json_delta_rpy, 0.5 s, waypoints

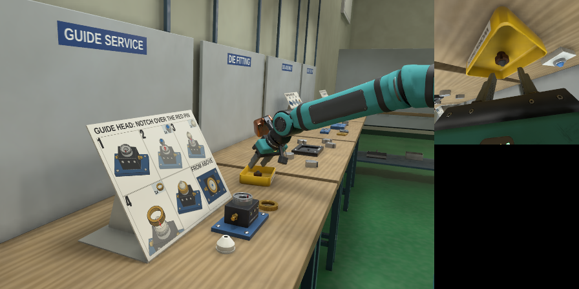R 703 -125 61, 62 -15 -77, 25 97 1, 46. Camera 5 847 368, 67 -72 -20, -73 -68 3

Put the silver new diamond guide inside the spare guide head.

{"arm": {"position": {"x": 50.2, "y": 58.1, "z": 28.3}, "rotation": {"roll": 4.4, "pitch": 17.1, "yaw": -28.5}, "grip": 0.46}}
